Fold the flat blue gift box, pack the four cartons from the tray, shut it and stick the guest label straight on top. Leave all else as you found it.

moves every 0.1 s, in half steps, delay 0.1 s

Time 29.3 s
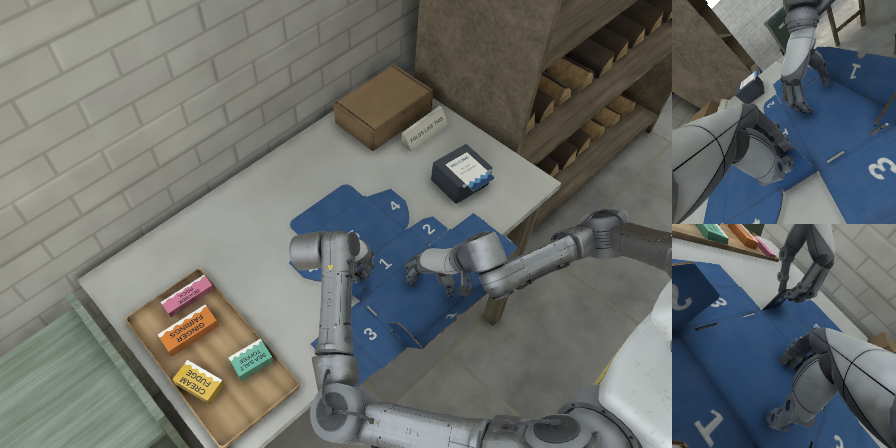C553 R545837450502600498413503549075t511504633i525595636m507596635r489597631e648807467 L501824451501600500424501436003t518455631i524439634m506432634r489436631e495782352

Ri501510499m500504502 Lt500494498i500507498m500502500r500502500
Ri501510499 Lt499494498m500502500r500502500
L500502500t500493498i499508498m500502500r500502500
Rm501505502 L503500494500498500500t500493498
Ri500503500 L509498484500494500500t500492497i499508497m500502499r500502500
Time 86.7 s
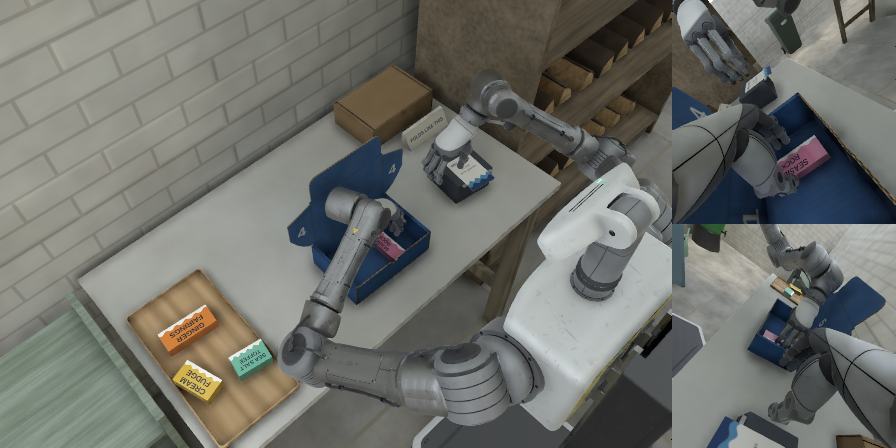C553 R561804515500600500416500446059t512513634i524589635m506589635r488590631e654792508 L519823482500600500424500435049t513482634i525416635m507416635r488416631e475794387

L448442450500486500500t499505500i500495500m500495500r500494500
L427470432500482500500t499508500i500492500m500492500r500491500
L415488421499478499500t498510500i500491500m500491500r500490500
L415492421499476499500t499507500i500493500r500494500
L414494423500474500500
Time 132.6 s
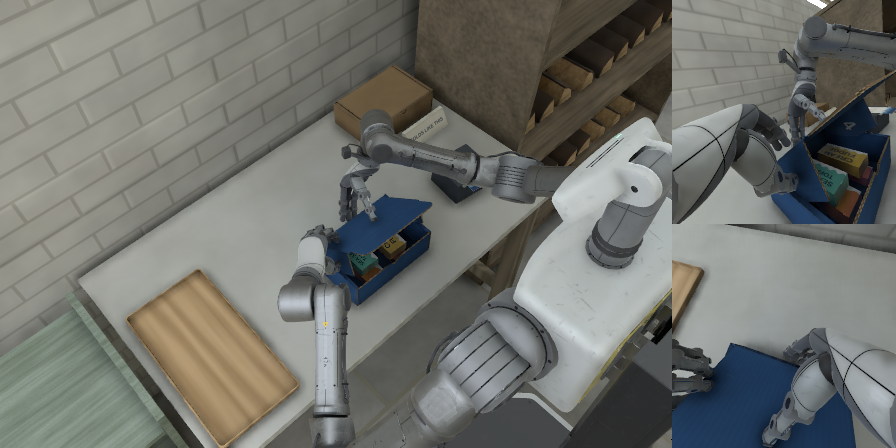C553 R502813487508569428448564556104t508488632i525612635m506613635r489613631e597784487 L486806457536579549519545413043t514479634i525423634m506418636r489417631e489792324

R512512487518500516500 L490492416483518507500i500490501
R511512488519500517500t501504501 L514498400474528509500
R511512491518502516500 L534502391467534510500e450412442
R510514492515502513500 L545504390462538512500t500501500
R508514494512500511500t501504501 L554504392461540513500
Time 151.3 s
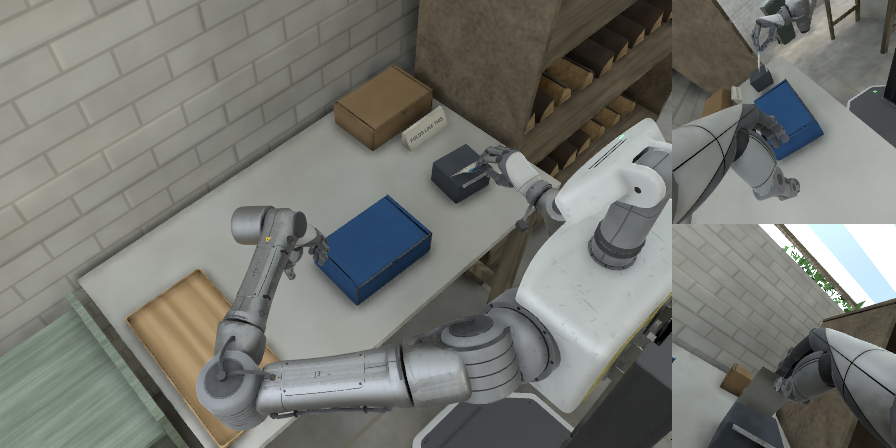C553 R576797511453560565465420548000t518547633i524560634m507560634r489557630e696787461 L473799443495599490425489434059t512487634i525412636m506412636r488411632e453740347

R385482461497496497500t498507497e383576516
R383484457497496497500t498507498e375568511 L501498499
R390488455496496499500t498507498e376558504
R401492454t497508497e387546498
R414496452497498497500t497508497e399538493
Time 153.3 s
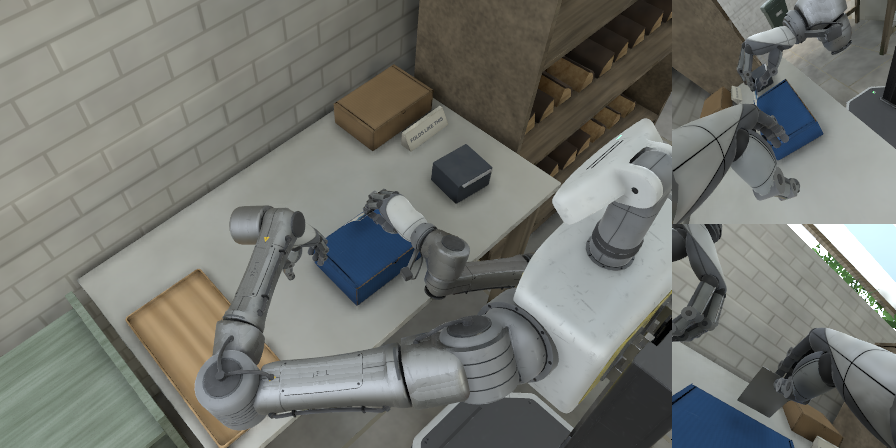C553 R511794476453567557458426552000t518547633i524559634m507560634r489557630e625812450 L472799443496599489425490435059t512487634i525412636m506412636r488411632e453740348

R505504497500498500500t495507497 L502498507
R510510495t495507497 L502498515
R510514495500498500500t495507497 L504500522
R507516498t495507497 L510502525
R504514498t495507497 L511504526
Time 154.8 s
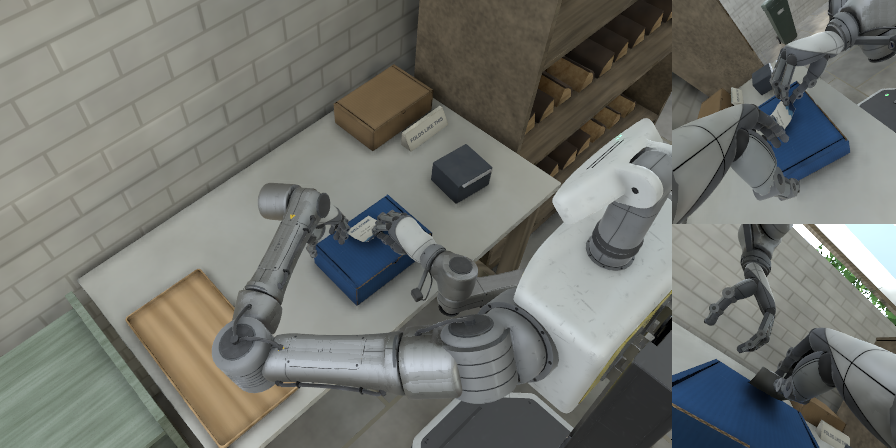C553 R516808469452567556456426551000t518546633i525559634m507560634r489557630e635813447 L486805463496599489425489435059t512487634i525412636m506412636r488411632e457747368

R512532487t495508497i499495498 L555520544
R509528490t495508497 L553520542
R508524494t495508497 L549518538
R505516497t495508497 L537512528e515508535
R503508497t495508497 L522506514
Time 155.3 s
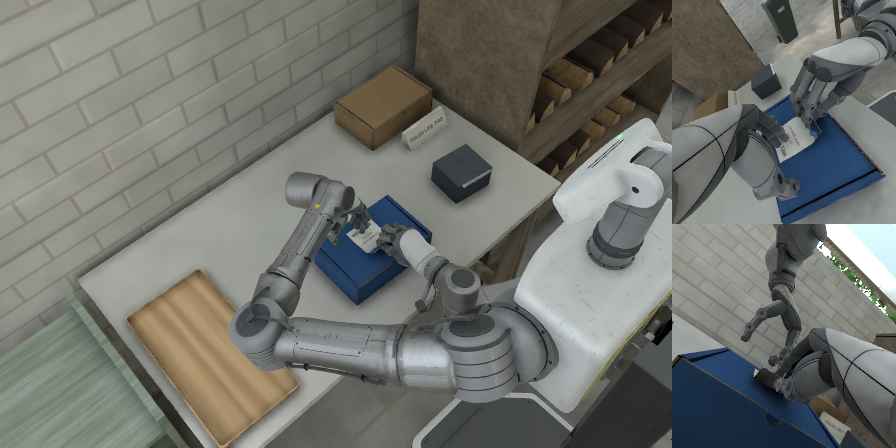C553 R518815467452567556456426551000t518547633i525559634m507560634r489557630e638813446 L498810473495599489425489435059t512487634i525412636m506412636r488411632e462752379

R503502497t495508497 L509500505
Rt495508497
Rt495508497
Rt495508497
Rt495508497
Rt495508497
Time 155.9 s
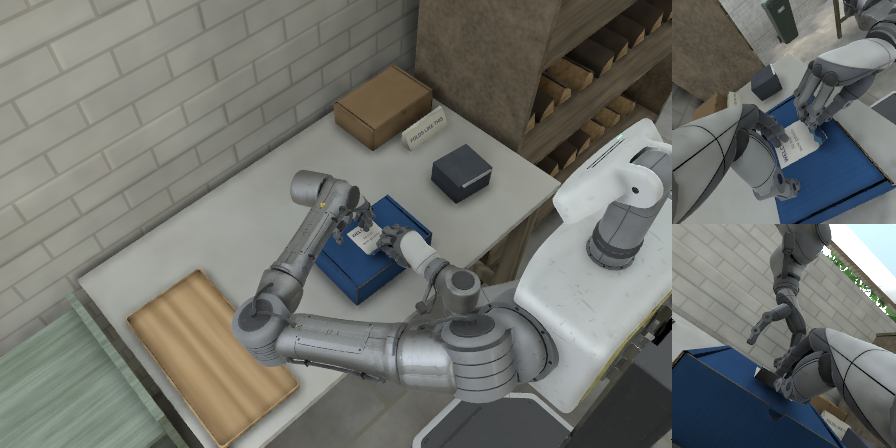C553 R518816467452567556456426551000t518547633i525559634m507560634r489557630e638813446 L499811474495599489425489435059t512487634i525412636m506412636r488411632e462752380

Rt495508497 L506506500
Rt495508497 L507520501
Rt497504499i500497499m500499500 L509530502
Rt500499500i500499500m500499500 L504530501
Ri500501500m500501500r500501500 L503524500500502500500
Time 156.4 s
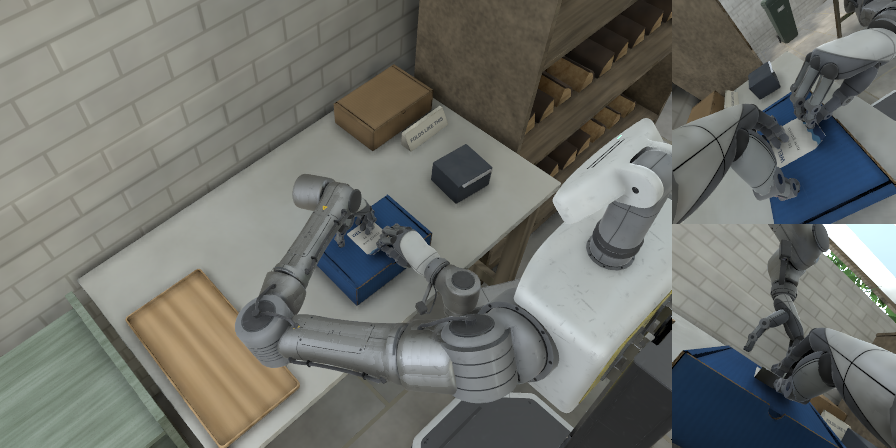C553 R518816467452567556456426551000t518546633i525559635m507560634r489557630e638813446 L500816475495599489425489435059t512487634i525412636m506412636r488411632e463755381

R500496500 L503520500
R500494500t500500499i500502500m500502500r500502500 L503516497
R500492500t500500499i500502500m500502500r500502500
R500492500t499496499i500505500m500505500r500506500 Lm500496501
Rt499492500i500506500m500506500r500508501 Lm500496502
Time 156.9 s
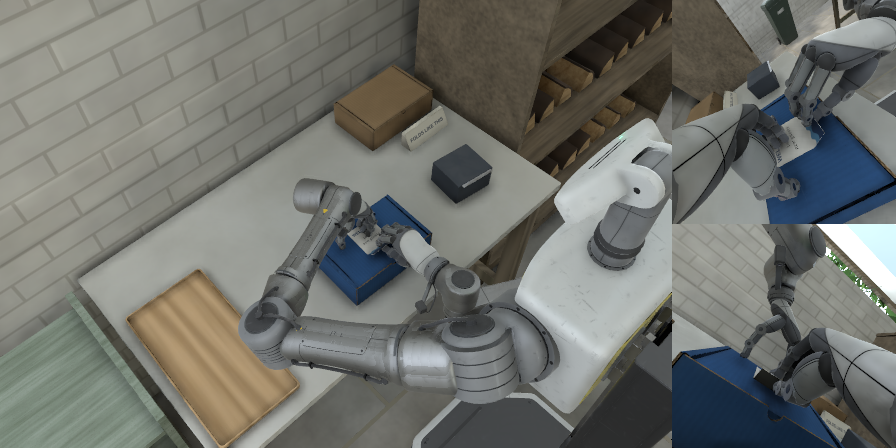C553 R518815468452567556456426551005t517541633i525562634m507563634r489561630e638813446 L500817475496599491424491435057t512487634i524412635m506414634r488411632e464756381

Rt498491500i500505501m500504501r500507501
Rt499492500i500503501m500502501 Li501499500m500495502
Rr500502500
R505496497t499497500
R508496494t500499501 Lm500494503
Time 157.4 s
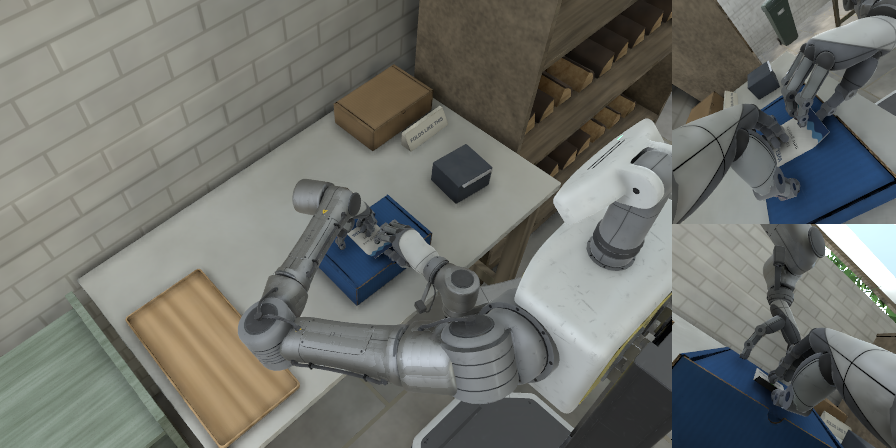C553 R518815467452567556456426551021t515530634i525567635m507567635r489568631e638813446 L500817475496600491424491435058t512487634i525412635m507414634r488411632e464756380

R514494488 Li500499500
R519492479t500501500 Lm500493503
R529490467t500501500
R539486454t500502500e524502479 Lm498492503
R544490445497500497500t500499499i500504500m500504500r500504500e528502472 Li500499501m498492504
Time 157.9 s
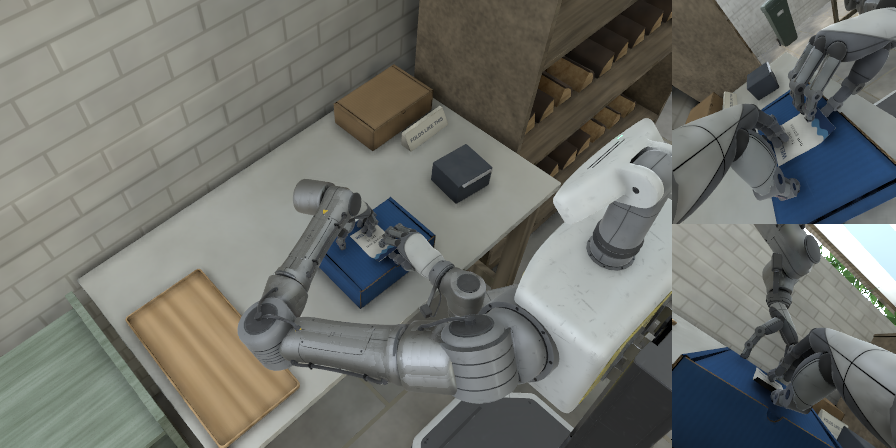C553 R522814462452567556456426551021t515530635i525567635m507567635r489568631e642814443 L501817475497600491424492436058t512487634i525411635m508413634r488411632e464756380

R544500445490502493500t499495499i500508500m500508500r500507500e528504460 Lm497492504
R538516451484502488500t499493498 Lm497492503
R527536467479502484500t499496500 Li499501500
R512554484481502483500t500499500i500501500
R503566494482502484500t500501500
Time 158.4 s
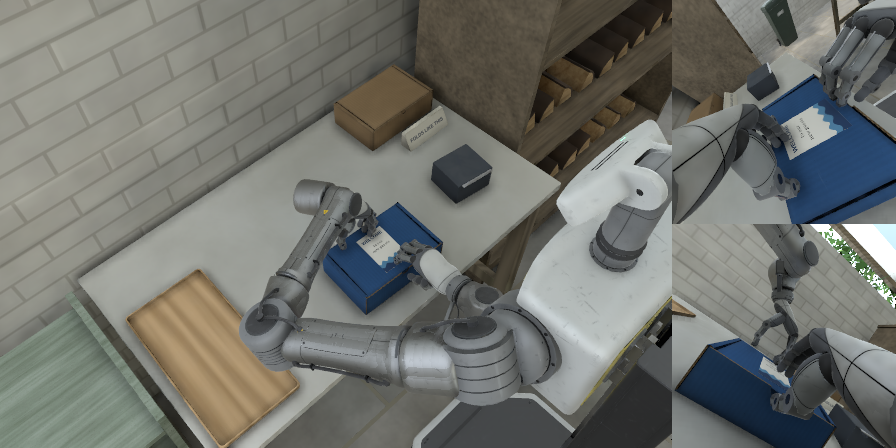C553 R531821452460578548450438560034t514525634i525575635m507575635r489575631e647814433 L501817474497600491424492435059t512487634i525411636m506411635r488411632e464756380

R500560500487502488500t500501500 L500514497
R497548506m500498501 L504514493
R491548513i500495500m500493502 L513514482
Ri500492499m500490501 L524514470
R489546515i500492500m500489502 L528514463m501495502
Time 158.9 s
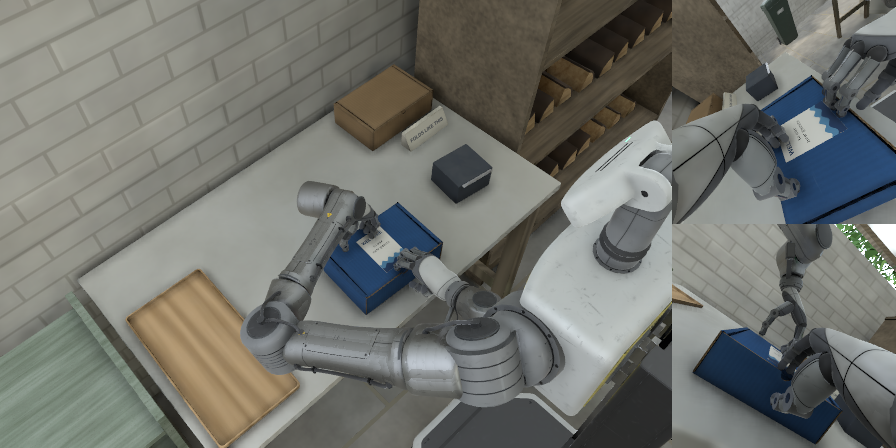C553 R531824451461579547450439562038t515526634i525580635m507581634r489577631e647814431 L503817472495600492425491434060t512487634i524411636m500409636r488411632e463757378

Ri500491500m500489502r500498501 L537514455m506496501
R499502501500500500500t499497500i500495500m500493503r500502501 L499502501500500500500m509498501
R500502500i500497500r500504500 Lm513502501r502500500
Rm500497503 Lm510504500r502499500
Ri500503500m500499502 Lm504504500
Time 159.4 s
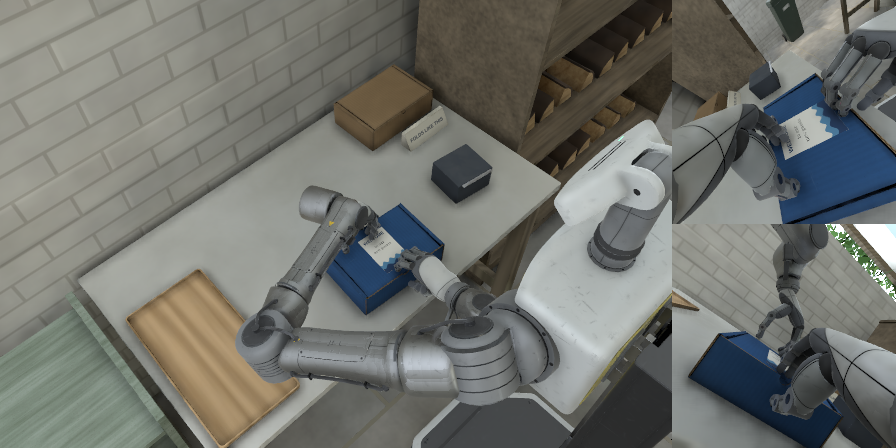C553 R530823451460578549452437561035t514523634i525574635m506574635r489579631e647815431 L502817472495600494427492432062t512487634i524411636m506406637r487411632e463758376

Ri500504500m501501502 Lm504505500
Rm501502501 Lm504506499
R501502501i500502500m501503501 L505496494m503507499
R501488499t500501500i501500500m500500501 L507490493m503508499
R508482491497500497500i500499500m500499500r500496500 L504484496m499502499
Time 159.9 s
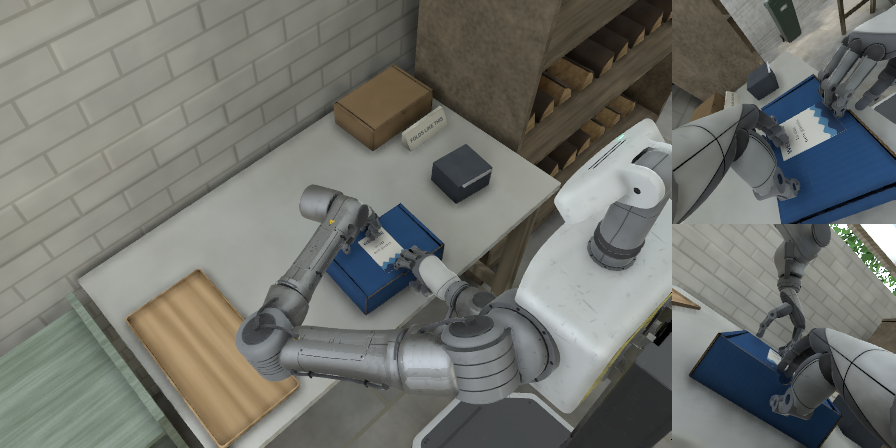C553 R531822451461579548451438562038t514523634i525578635m507576636r489579631e647815430 L503816471495600493426491433058t512487634i524411636m509413636r488411632e463757376

R519486479496502496500t500505500i500497500m499497499 L508490494497504500500m498499499
R531496466493504493500t501510498i499495499m500497498 L516496488496506499500m497498500
R537500458491504492500t500502500i500498500m500500499e516496464 L522500485494508497500
R531512466493504493500e514496475 L522502485493508499500
R515528484496502496500 L516504488494508500500
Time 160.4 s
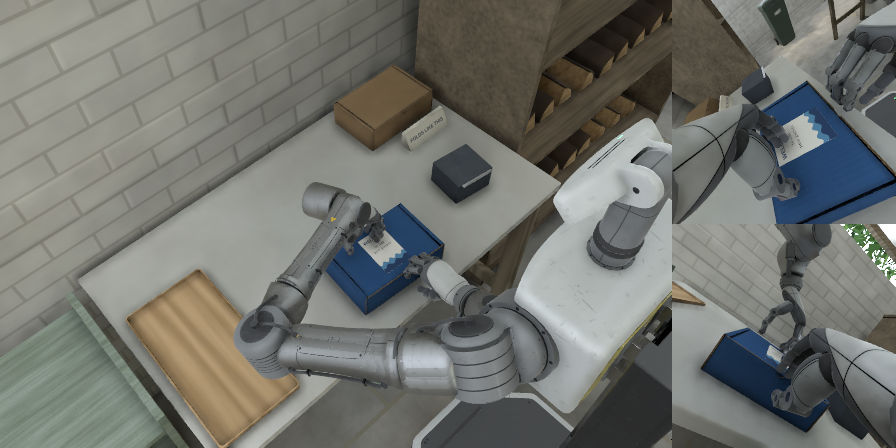C553 R537822443466583544449445566030t515528634i525575635m507574635r489575631e650814423 L506815468495599489423489437059t512487634i524411636m506412635r488411632e463756377

R501540501 L512506492496506499500
R496540507 L507510495
R495534509 L504514498
R495526509 L503516497
R496514507 L501514496
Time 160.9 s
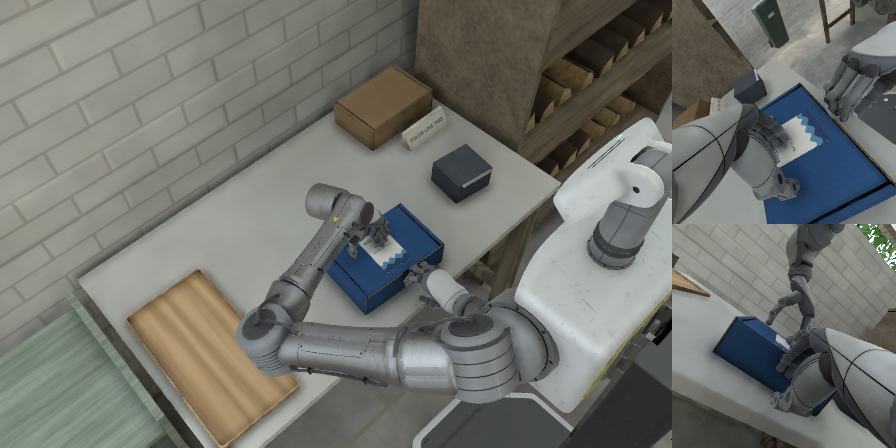C553 R536831444467584543449446567031t515527634i525575635m507574635r489575631e651814424 L508817467495599488421489439058t512487634i524411636m506413634r488411632e463757377

R499506504 L501514496m500498501
hold
Rm500501501 Li501500499
Lm501496502
hold
Lm501495503
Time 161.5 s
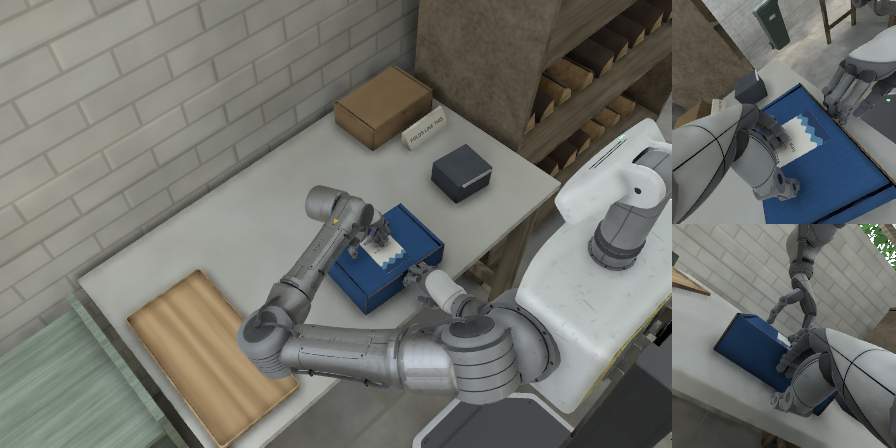C553 R536831445467584543449446567032t515527634i525575635m507575636r489575631e651814425 L508817467496599489421490439058t512487634i525412635m506414634r488411632e463757377

R500500503
Lm501494503
hold
Li500500501m501493504
Rm499502500
L502512491
L512512481496498502500m500492503
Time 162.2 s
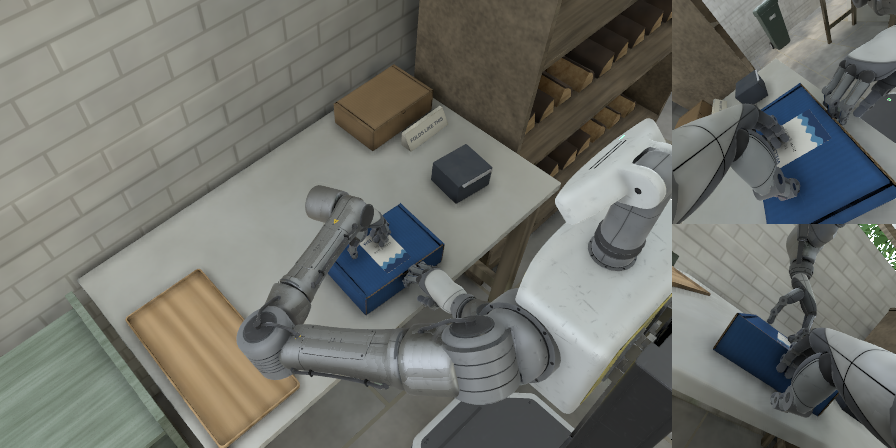C553 R536831445467584543449446567031t515527634i525575635m506574635r489575631e651814425 L508817467496599490421490439058t512487634i525412636m506413635r488411632e463757376

L521514468
Rm500503501 L526514462m501492503
L528514460495500503500m502492503
Rm501504501 L526514462m502492503
L526514462
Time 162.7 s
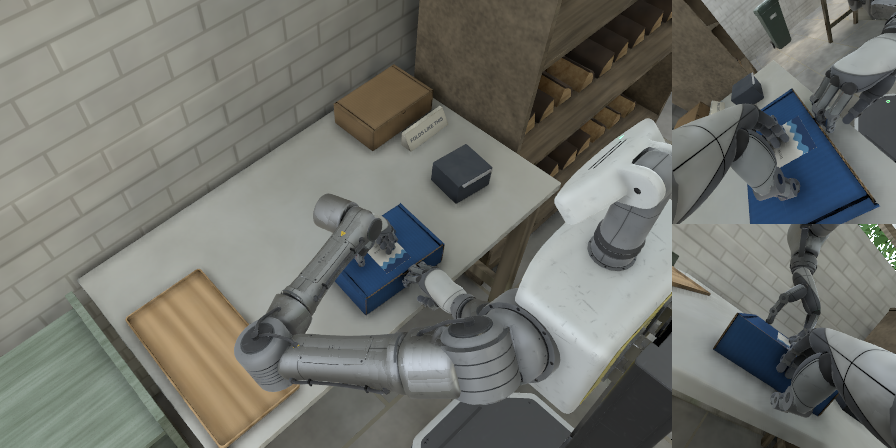C553 R536832445467584543449446567031t515527634i525575635m506574635r489575631e651814425 L513817460495599490422490438059t512487634i525412636m505412635r488411632e462759371

L526514462m503492503
L525512463
Rm500504501 L524512465m503493502
L521514468
L514514478494500500500
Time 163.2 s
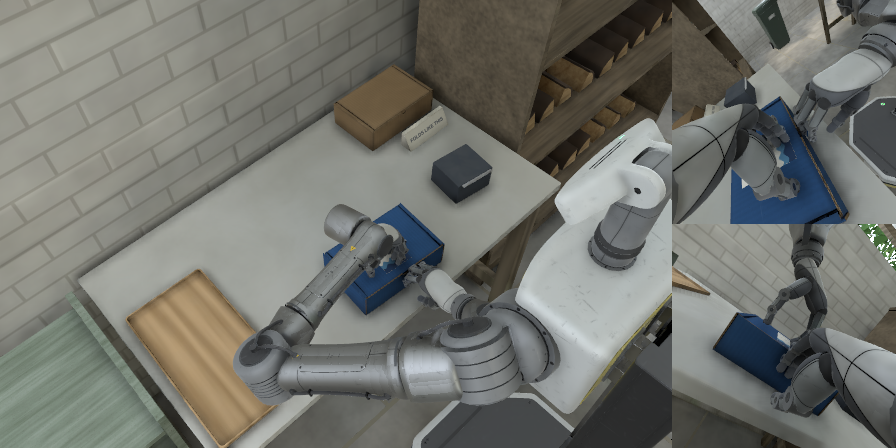C553 R536832445467584543449446567031t515527634i525575635m506574635r489575631e651814425 L518817453495599490422490438060t512487634i525412636m506410636r488411632e462761366

Rm500505501 L508512488
Lm502496502
hold
R504498498 L501508496
R514492491 L500492494m501497501
R523484483t500498500i500502500m500506501r500502500 L498474493t500502500i500497500m501495501r500498500
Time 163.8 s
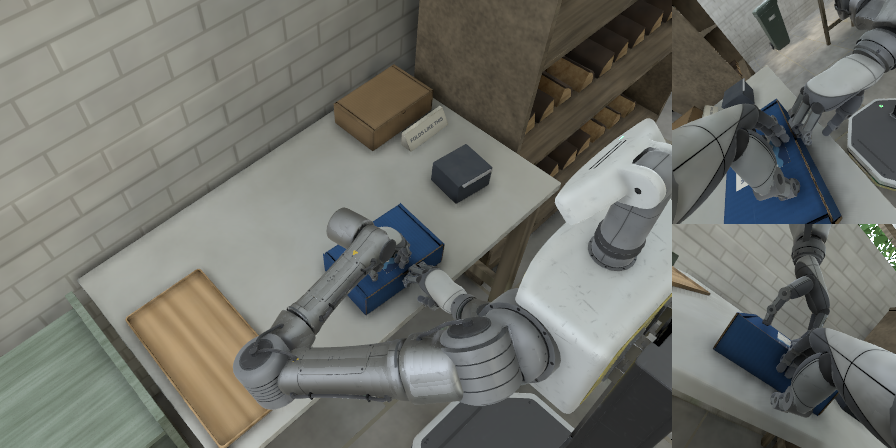C553 R537831445467584543449446567033t515527634i525575635m506576636r489575631e652814424 L519817452496599490422490438060t512487634i525412636m507409636r488411632e462761365

R529478480t499494500i500506500m500505500r500506500 L495458493t499506500i500494500m500493500r500494500
R532476483t499491500i500509500m500506499r500509500e521496495 L492452490t499509500i500491500m499495499r500491500
R536474492t498490500i500510500m500507499r500510500e526494501 L479452481t498510500i500490500m498494499r500490500
R544472505t498489500i500510500m500508500r500511500e534492507 L467454471t498511500i500490500m499493499r500490500
R552470514t498489500i500510500m500510500r500511500e544490510 L450454457t498511500i500490500m499491499r500490500
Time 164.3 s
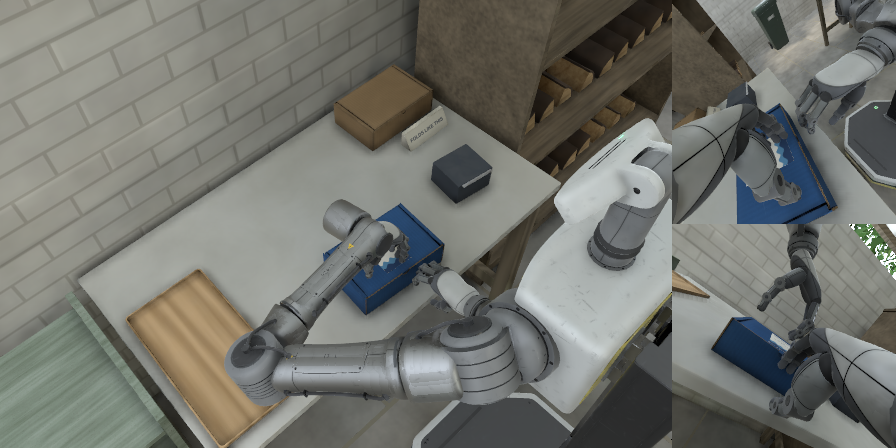C553 R544826442467584543449446567053t513517634i525586635m506586635r489586631e659813423 L516807448495599488422489438081t511497634i525401636m507400636r488400632e458753361

R561468522t498489500i500511500m500510500r500511500e553486516 L437456444t498510499i499491499m500490499r500490500
R565464532t498489500i500511500m500511500r500510500e558482522 L426454433t499507499i499494499m500492500r500492499
R569462537t498489500i500511500m500511500r500510500e562478526 L420456428i500495499
R569464543t498489499i500510500m500511500r500511500e564474531 L414460425
R569466546t498490499m500510500r500510500e564470533 L412464424
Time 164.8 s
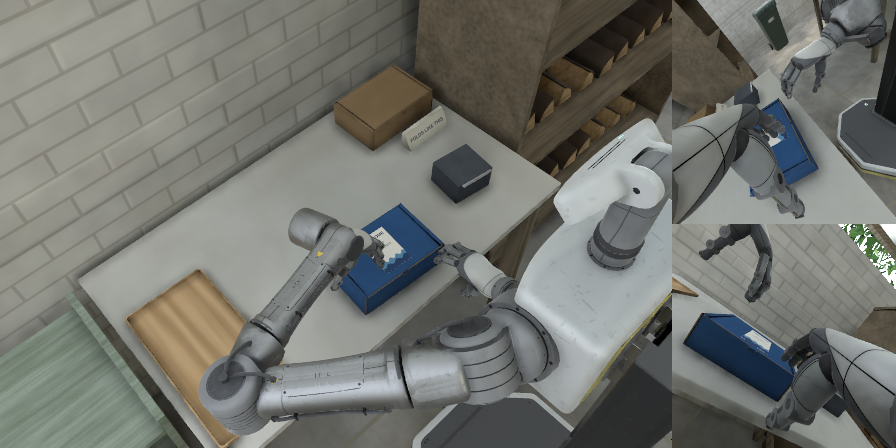C553 R560817449467584543449446567089t510498634i525604636m507603636r489604632e675808429 L498796433495599489422489438104t509510633i525388635m507387636r488387631e453738340

R568466547t499493499i500507499m500507500r500508500e563466538 L411466423
R560468543e557466535 L417470428
R537480528e534478522 L448480456
R515492511
hold
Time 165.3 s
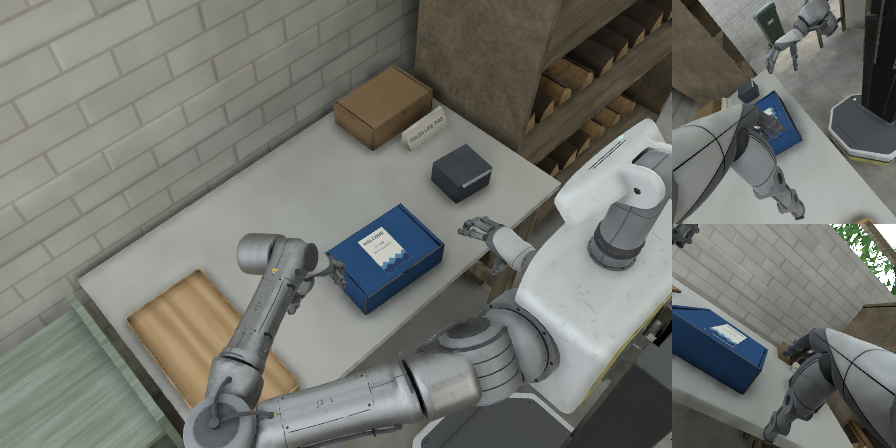C553 R573810459467584543449446567104t509490633i525612635m507612636r489613632e687801436 L479789417495599489422489438104t509510633i525387635m507387636r488387631e454726324

hold
hold
hold
R505500497 L505498497
L506500500
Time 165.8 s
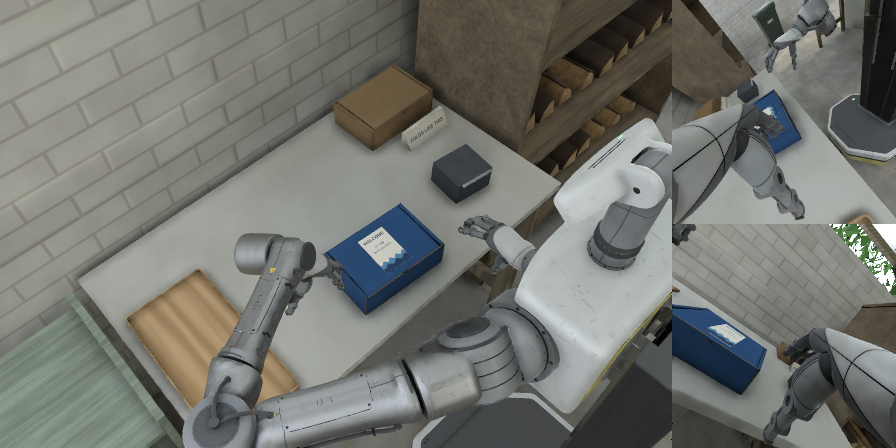C553 R573810459467584543449446567104t509490633i525612635m507612636r489613632e687801436 L479789418495599488422489438104t509510633i525387635m507387636r488387631e454726324

hold
R503500500
hold
hold
hold
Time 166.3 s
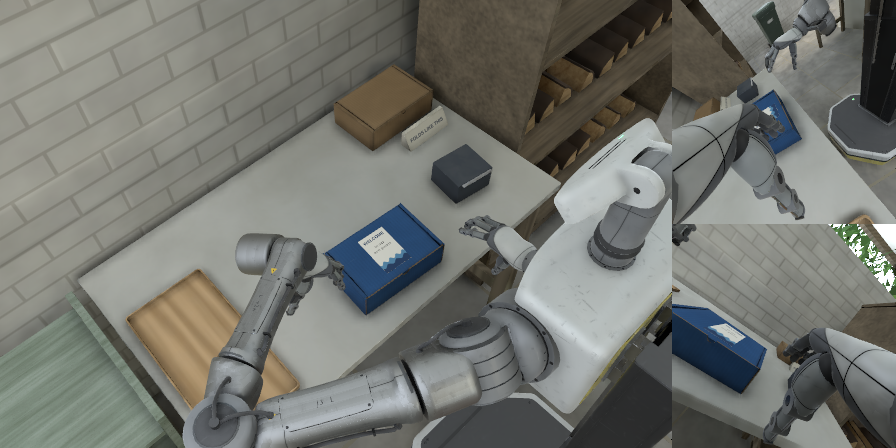C553 R573810459467584543449446567104t509490633i525612635m507612636r489613632e687801436 L480789418495599488422489438104t509510633i525387635m507387636r488387631e454726324

hold
hold
hold
hold
hold
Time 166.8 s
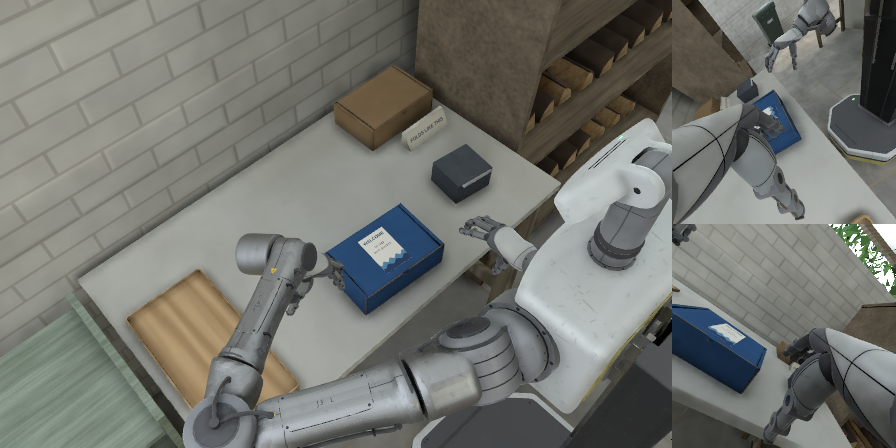C553 R573810459467584543449446567104t509490633i525612635m507612636r489613632e687801436 L480789418495599488422489438104t509510633i525387635m507387636r488387631e454726324

done
